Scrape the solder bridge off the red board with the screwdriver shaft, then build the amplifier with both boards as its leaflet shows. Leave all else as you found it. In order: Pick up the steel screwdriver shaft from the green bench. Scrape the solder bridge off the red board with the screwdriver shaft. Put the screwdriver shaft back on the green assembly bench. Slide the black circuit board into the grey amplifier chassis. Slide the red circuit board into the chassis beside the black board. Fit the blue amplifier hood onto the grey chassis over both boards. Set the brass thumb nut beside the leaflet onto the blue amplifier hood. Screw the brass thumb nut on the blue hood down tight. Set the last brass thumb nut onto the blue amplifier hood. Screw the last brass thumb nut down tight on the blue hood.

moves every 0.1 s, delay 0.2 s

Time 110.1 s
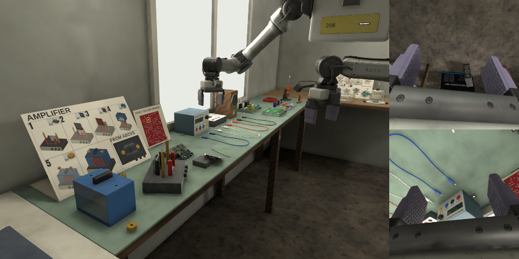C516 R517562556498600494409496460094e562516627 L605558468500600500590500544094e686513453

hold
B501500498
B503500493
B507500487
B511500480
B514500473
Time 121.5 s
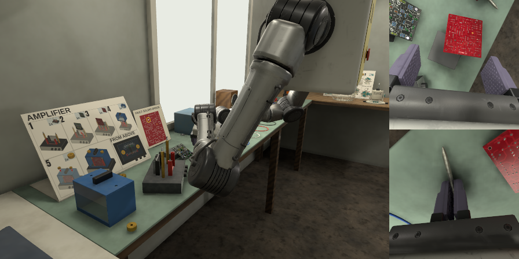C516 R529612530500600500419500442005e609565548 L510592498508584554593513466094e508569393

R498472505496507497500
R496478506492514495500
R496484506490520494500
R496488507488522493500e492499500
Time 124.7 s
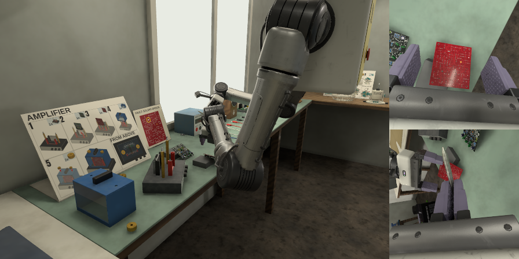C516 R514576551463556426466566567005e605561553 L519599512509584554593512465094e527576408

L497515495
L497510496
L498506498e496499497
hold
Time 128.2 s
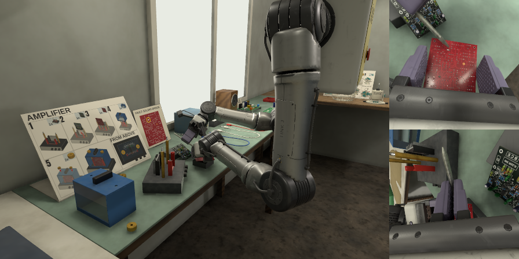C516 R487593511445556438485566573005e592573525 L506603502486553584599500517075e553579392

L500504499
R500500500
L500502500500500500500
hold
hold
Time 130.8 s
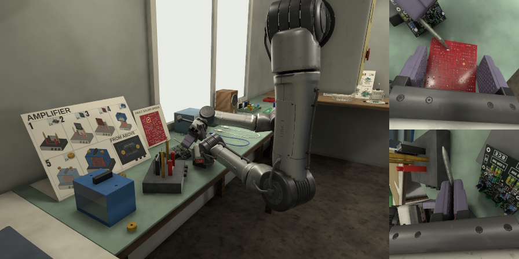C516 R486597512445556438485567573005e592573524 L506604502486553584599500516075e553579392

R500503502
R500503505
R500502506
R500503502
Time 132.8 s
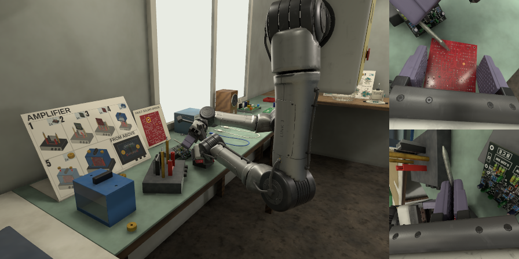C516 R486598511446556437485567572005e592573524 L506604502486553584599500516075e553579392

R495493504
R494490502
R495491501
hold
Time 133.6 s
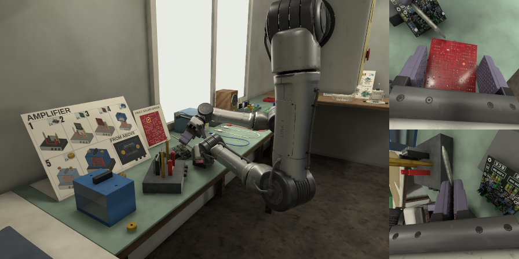C516 R484594513445556438485566573005e589572525 L506604502486553584599500516075e553579392

R506505499
R506506499
R505505499
R503503499
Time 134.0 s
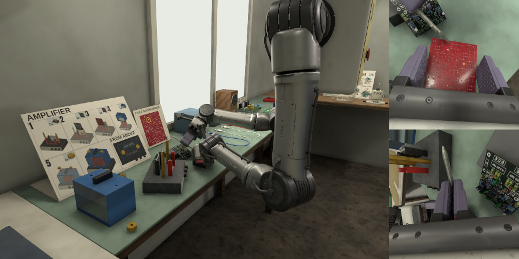C516 R486597513445556438485566573005e591572524 L506604502486553584599500516075e553579392

R501503499
R500505499
R500504497
R501503495
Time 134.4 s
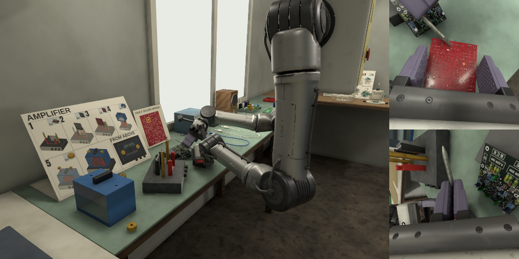C516 R487598512445556438485567573005e592573524 L506604502486553584599500516075e553579392

R501502493
R501502494
R501502498
R500502502
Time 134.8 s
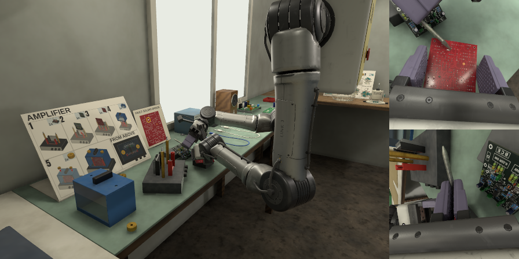C516 R487598511445556438485567573005e592573523 L506604502486553584599500516075e553579392

R500503505
R500502505
R500502502
R501502498
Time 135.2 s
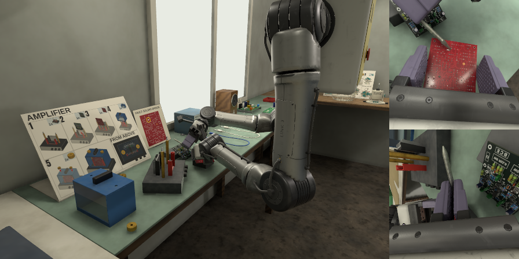C516 R487598512445556437485567573005e592573524 L506604502486553584599500516075e553579392

R501502495
R501503494
R501503497
R500503502
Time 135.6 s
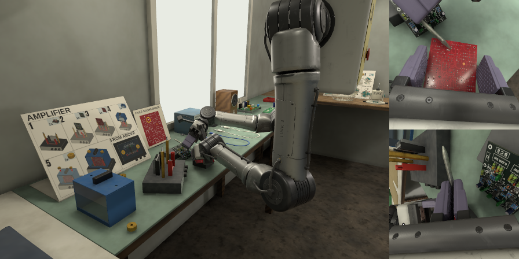C516 R487598511445556438485567573005e592573523 L506604502486553584599500516075e553579392

R500503504
R500502505
R500502502
R501502498
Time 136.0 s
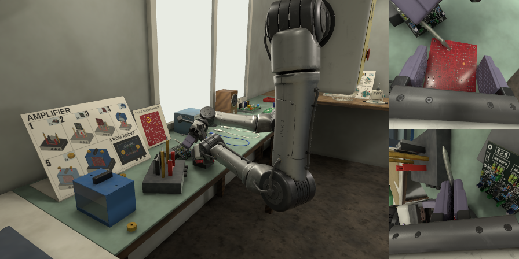C516 R487598512445556437485567572005e592573523 L506604502486553584599500516075e553579392

R501502495
R502503494
R501503498
R500503502
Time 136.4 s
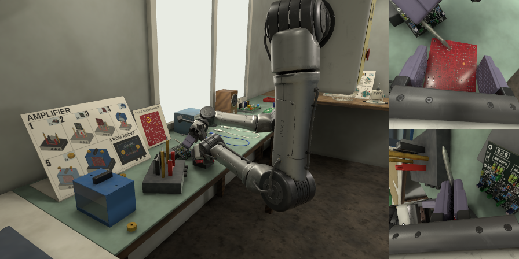C516 R487598511445556438485567573005e592573523 L506604502486553584599500516075e553579392

R500503505
R499502506
R498500505
R497496503
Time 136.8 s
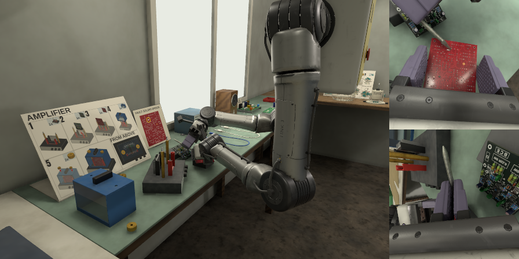C516 R487598512445556437485567572005e592573523 L506604502486553584599500516075e553579392

R496493502
R495491502
R496492501
R498495501
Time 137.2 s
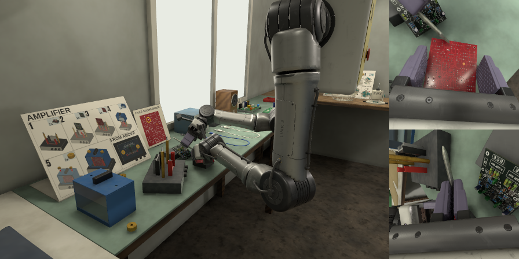C516 R485595513445556438485566573005e590572524 L506604502486553584599500516075e553579392

hold
R500499500
hold
hold
R502504499
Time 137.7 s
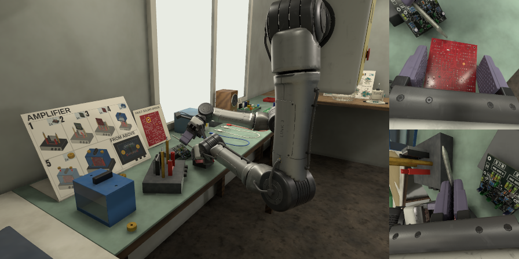C516 R484594513445556438485566573005e590572525 L506604502486553584599500516075e553579392

R503507498
R504507498
R503506498
R502506499
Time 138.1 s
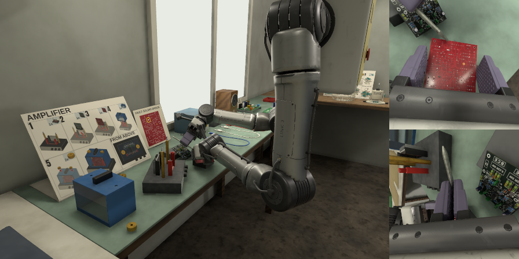C516 R486596512445556438485566573005e591572524 L506604502486553584599500516075e553579392

R501506499
R500503498
R501502495
R501502493
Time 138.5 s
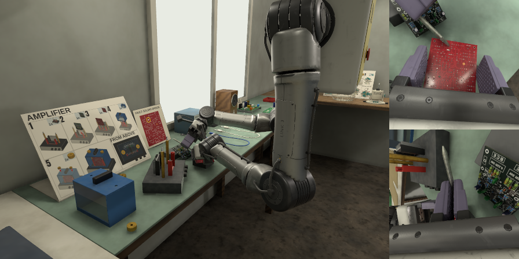C516 R486598512445556438485567573005e591573523 L506604502486553584599500516075e553579392

R501502494
R501502499
R500502503
R500502505
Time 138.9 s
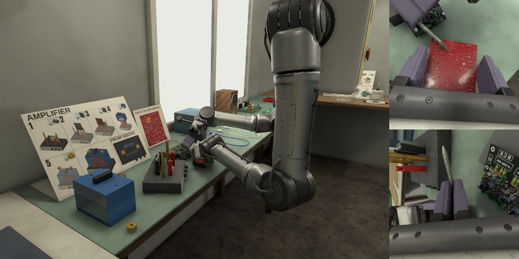C516 R486598510445556437485567573005e591573523 L506604502486553584599500516075e553579392

R499502506
R500502502
R501502498
R502502495
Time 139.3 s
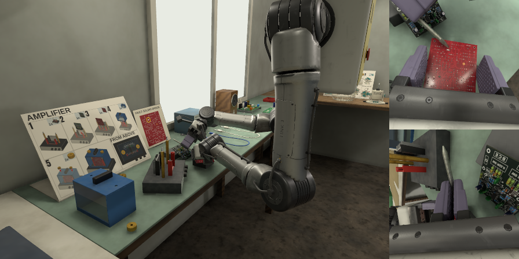C516 R486598512445556437485567573005e591573523 L506604502486553584599500516075e553579392

R502502494
R501502498
R500502502
R499502505
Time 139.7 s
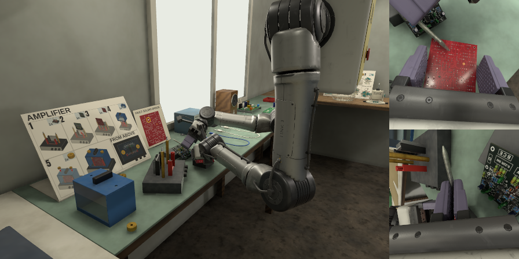C516 R486598510445556437485567573005e592573522 L506604502486552584599500516075e553579392

R499502506
R500502503
R501502498
R502502495e504501501
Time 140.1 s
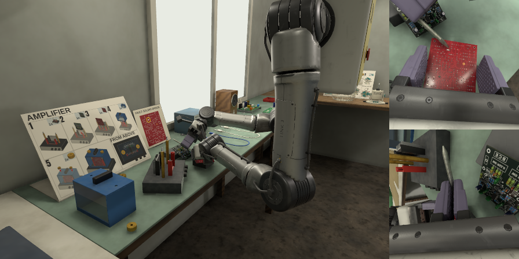C516 R486598512445556437485567573005e591573523 L506604502486552584599500516075e553579392

R502502494
R501502498
R500503502
R499503504
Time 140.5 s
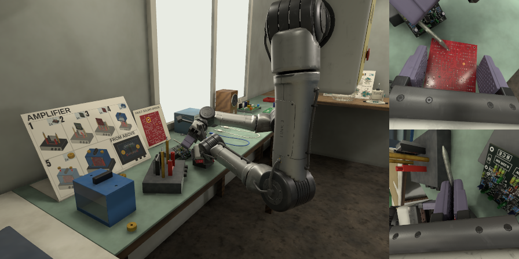C516 R486598510445556438485567573005e592573523 L506604502486552584599500516075e553579392

R499502506
R498499505
R498496503
R496492502
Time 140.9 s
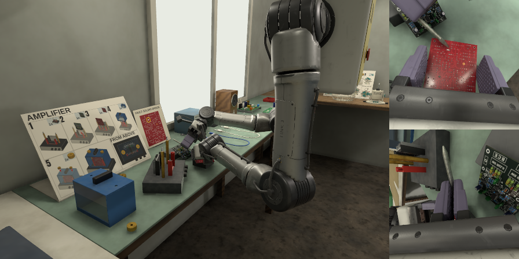C516 R486598512445556438485567573005e591572524 L506604502486552584599500516075e553579392

R495491502
R496492501
R497495501
hold
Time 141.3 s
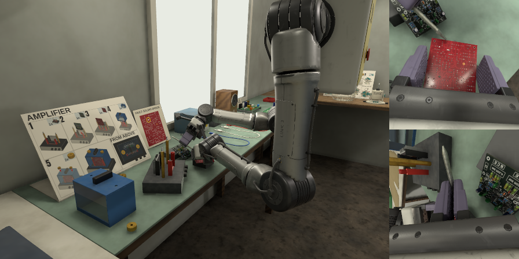C516 R484594513445556438485566573005e589572525 L506604502486552584599500516075e553579392

hold
hold
R502499500500502502500
R504498500500503505500
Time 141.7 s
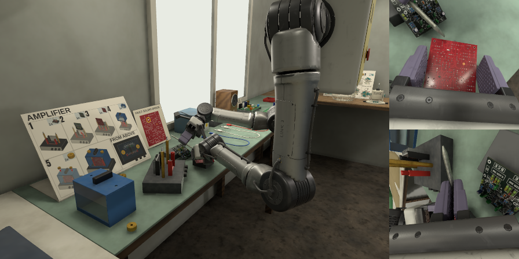C516 R483594513445556438485566573005e589571525 L506604502486553584599500516075e553579392

R507497501500505509500
R509496501500507513500
R510495501500508515500
R511494502500509516500
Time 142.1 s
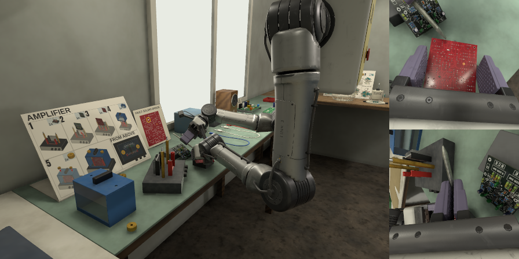C516 R486593513434548442482564575005e596574522 L506604502486553584599500516075e553579392

R511493502500509516500
R511494501500509516500
R508498501500507512500
R506504501500504507500
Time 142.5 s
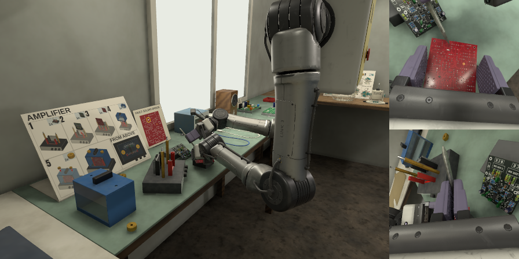C516 R491590514417531453477559578005e607578513 L506604502486553584599500516075e553579392

R502506501500502503500
R501506500
R500504500
R500503500
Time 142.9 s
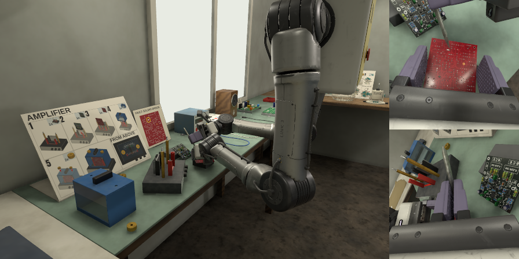C516 R492592515414525456477557579005e610579510 L506604502486553584599500516075e553579392

hold
hold
R500503497
R500503494
R500503492
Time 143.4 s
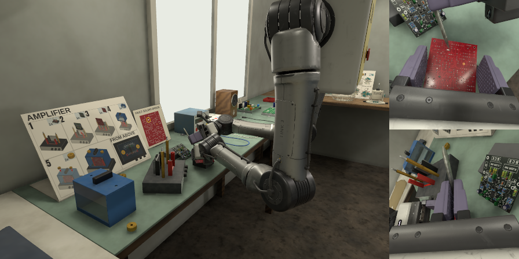C516 R492592514414525456477558578005e610579510 L506604502486553584599500516075e553579392

R501503493
R501503497
R501503501
R500503504
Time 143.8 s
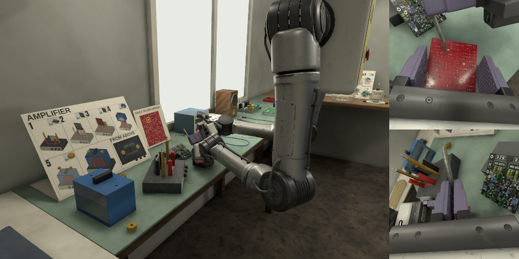C516 R492592513414525456477558578005e610579509 L506604502486553584599500516075e553579392

R500503505
R500503502
R501503498
R502503495
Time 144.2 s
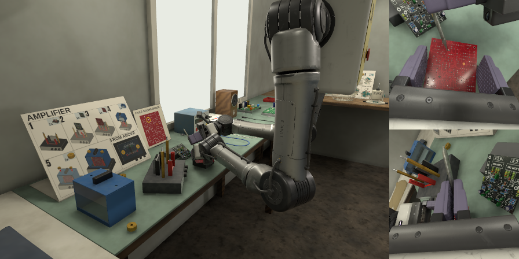C516 R492592514414525456477558578005e610579510 L506604502486553584599500516075e553579392

R502503494
R501503497
R500503501
R500503504
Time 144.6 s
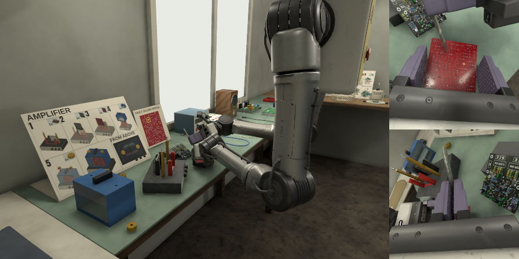C516 R492592513414525456477558578005e610579509 L506604502486553584599500516075e553579392

R500503505
R500503502
R501503498
R502503495
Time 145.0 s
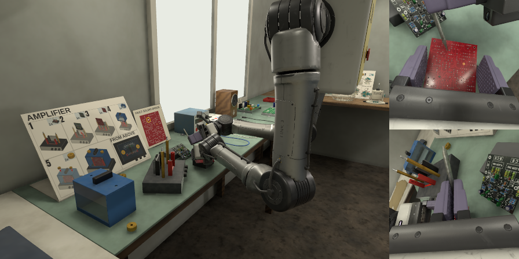C516 R492592514414525456477558578005e610579510 L506604502486552584599500516075e553579392

R502503494
R501503497
R500503501
R500503504
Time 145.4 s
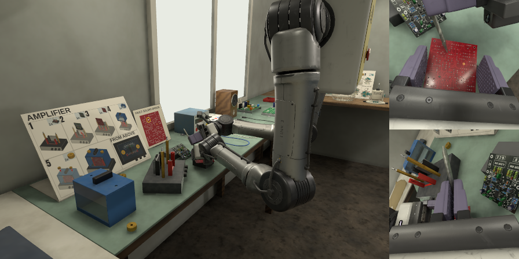C516 R492592513414525456477558578005e610579509 L506604502486553584599500516075e553579392

R500503506
hold
hold
hold
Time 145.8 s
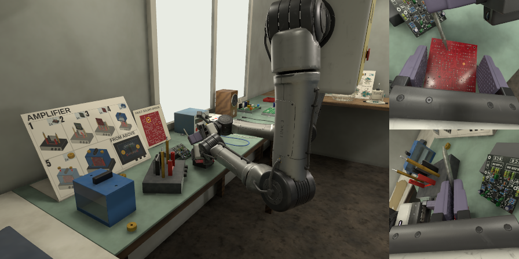C516 R492592514414525456477558578005e610579510 L506604502486552584599500516075e553579392

L500500500500500500500
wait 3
R501494501502499500500 L501500500500500500519
R503487501504496501500 L501499500
R507486502509490501500 L501493500
R512492504514484501500 L500485500
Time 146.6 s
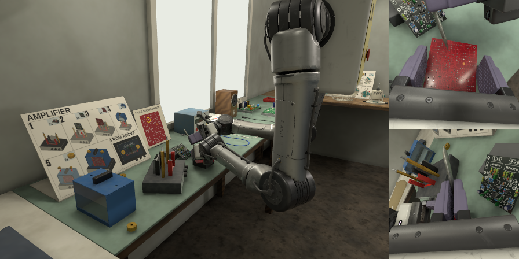C516 R492589514415525455475556579005e610579511 L506604502486552584599500516075e553579392

R516497505516480501500 L500477499
R517501505516479501500 L501471496e515500507
R518502504516480501500 L503471486e518499500
R518502505517480502500 L505474478
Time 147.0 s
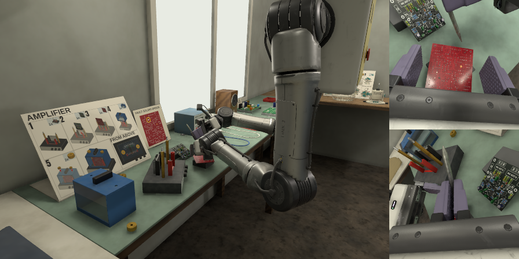C516 R499588516429536440452537580005e611576525 L506595501486552584599500516094e556579394

R518502505517479502500 L503481478
R517502505517479501500 L501488485
R517502507517480501500 L500494494500500500500
R518502507517480501500
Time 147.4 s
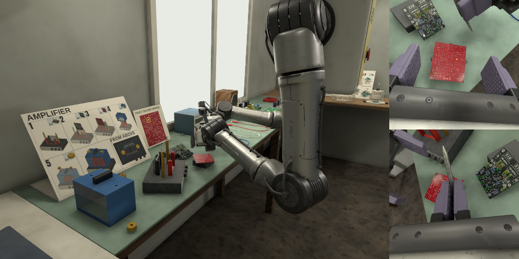C516 R506588518445549433431519570005e611571537 L507586493486553584599500516094e560579389

R518503507517479501500
R517503507517479501500
R517502507516480502500
R517502508516480502500
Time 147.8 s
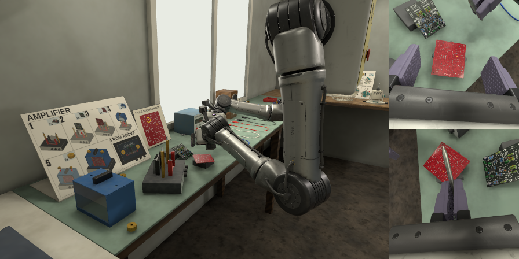C516 R514590521467568435411500545005e611566547 L507585493486553584599500516094e560579388

R517503508517480501500
R515503508517480501500
R514505507517480501500
R513507507517480501500
